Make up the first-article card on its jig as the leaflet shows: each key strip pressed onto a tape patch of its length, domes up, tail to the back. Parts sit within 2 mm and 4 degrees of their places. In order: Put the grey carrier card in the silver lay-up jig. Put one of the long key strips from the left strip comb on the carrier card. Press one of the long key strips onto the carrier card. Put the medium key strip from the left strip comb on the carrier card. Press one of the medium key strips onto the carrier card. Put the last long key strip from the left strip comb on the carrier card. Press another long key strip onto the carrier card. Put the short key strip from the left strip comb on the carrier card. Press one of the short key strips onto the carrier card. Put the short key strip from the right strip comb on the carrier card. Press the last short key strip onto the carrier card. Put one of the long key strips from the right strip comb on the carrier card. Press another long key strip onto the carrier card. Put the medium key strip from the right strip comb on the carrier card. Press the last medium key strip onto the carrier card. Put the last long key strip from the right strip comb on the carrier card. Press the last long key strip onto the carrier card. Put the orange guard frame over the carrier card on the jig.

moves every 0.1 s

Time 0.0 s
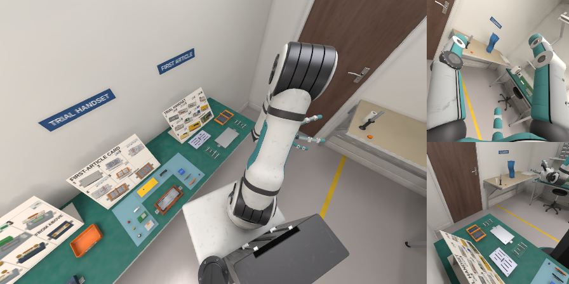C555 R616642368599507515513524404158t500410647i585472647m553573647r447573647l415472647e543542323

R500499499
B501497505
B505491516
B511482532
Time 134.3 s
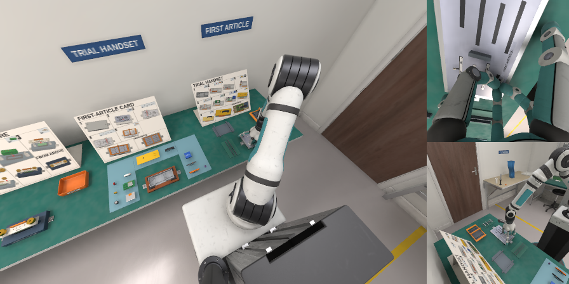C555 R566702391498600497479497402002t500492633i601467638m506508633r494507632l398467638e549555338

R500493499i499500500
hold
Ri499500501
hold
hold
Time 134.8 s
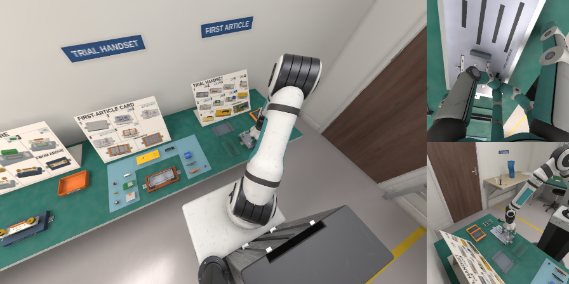C555 R566700391498600497479497402002t500492633i602467638m506508633r494507632l399467638e549554337

R500499499500496499500
R500499500500492498500
R499499500500488498500
R499499500501485499500
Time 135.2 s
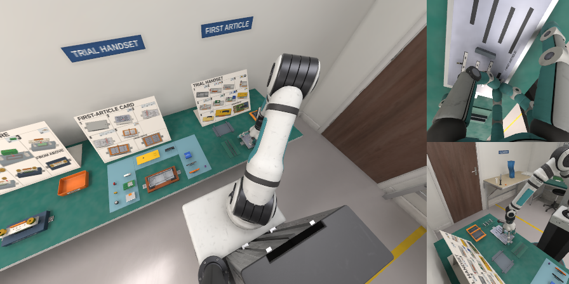C555 R566700391500600497492497400002t500492633i601467638m506508633r494507632l399467639e548554338

R500499500501483499500
R501499500500483498500
R501499500500483498500
R500499500501484499500
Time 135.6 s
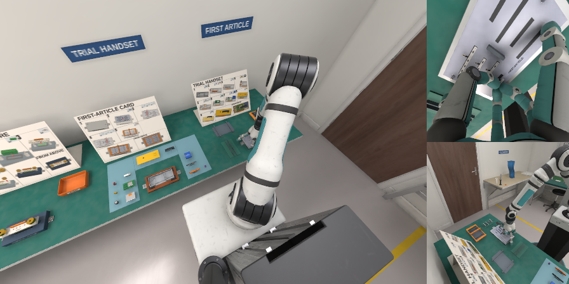C555 R566700391503600498518497402002t500492633i601467638m506508633r494507632l399467639e548554338

R500499500501484499500
R500499500501484499500
R500502500500489499500
R500504499500494499500
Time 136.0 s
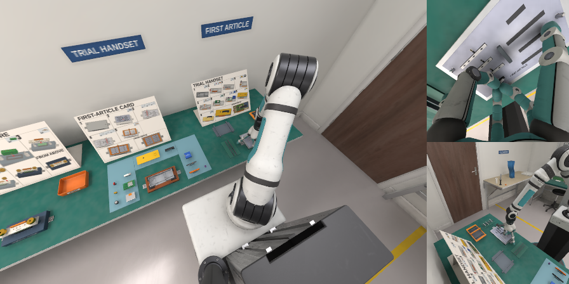C555 R566701392505600499536497407002t500492633i601467638m506508633r494507632l399467639e547554338

R500503499
hold
hold
R500499499500501501500
R500499499500503501500
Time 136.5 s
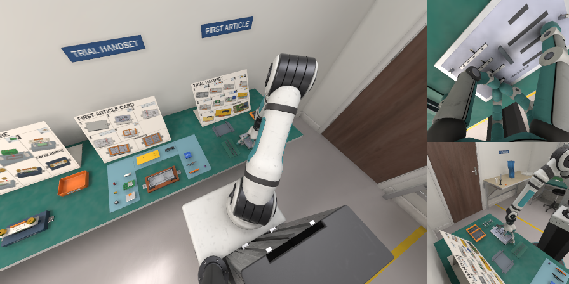C555 R566702392505600499537498407002t500492633i601467638m506508633r494507632l399467639e547554338

R500500499500505501500
R500500499500507501500
R500499500500507501500
R500499500501507500500
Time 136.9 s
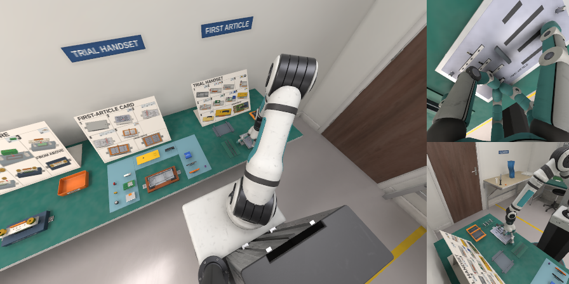C555 R566702392503600499528498404002t500492633i601467638m506508633r494507632l399467639e548554338

R500501499
R500502499500502500500
R500501499
hold
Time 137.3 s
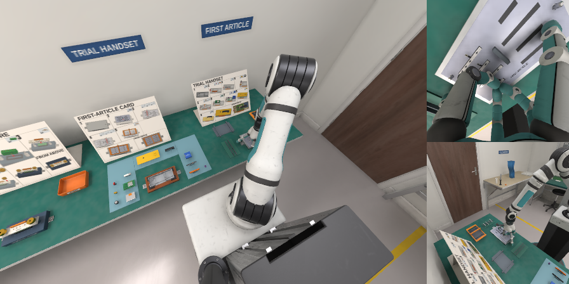C555 R566702392504600499524498403002t500492633i602466637m506508633r494507632l399467639e548555339

hold
R500499499500501501500
R500499499500503501500
R501499499500504501500
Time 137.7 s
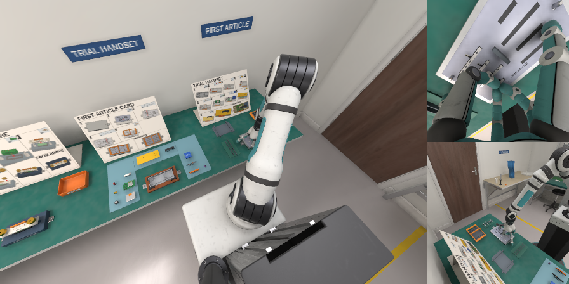C555 R566702392503600499522499403002t500492633i602466637m506508633r494507632l399467639e548555339

R501499499500504500500
R500500499
hold
hold
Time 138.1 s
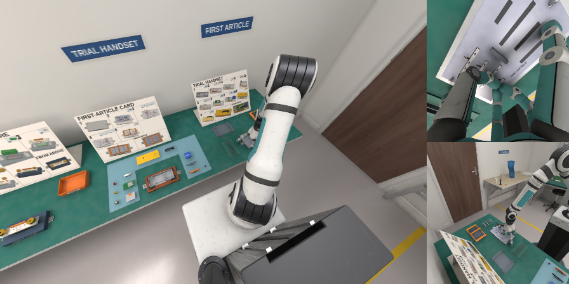C555 R566702392504600499519499402002t500492633i602466637m506508633r494507632l399467639e548555339

Rt500502499m498498498r502499499
Rt500501500i499500500m499499500r501500500
Rt500499500i500499500m500501500r500501500
Ri500500501r499501500
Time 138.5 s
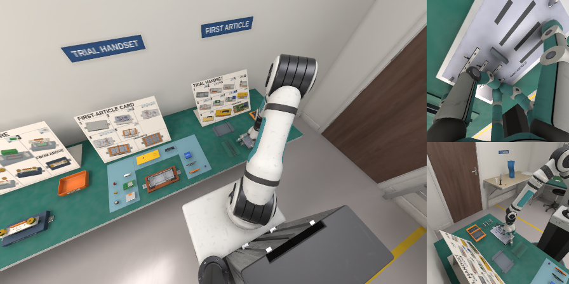C555 R566702392504600499519499402002t500492633i602466637m507508634r493507633l399467639e548555339

Rt500498500i500500501m501501500
Rt500498500i499501500m501502500r499501500
Rt500496500m502503500r498503500
hold
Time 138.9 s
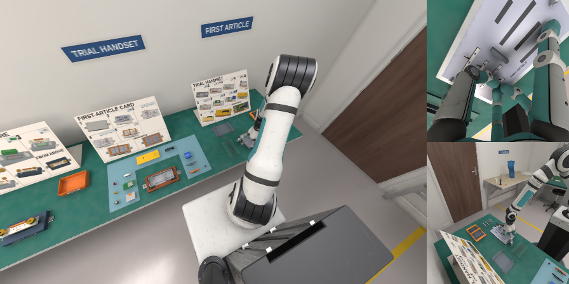C555 R566702392504600499519499402007t500490633i602466638m508510633r492508632l399467639e548555339

R500500499i501500499r499502500
hold
hold
R499498499499499501500i502499498
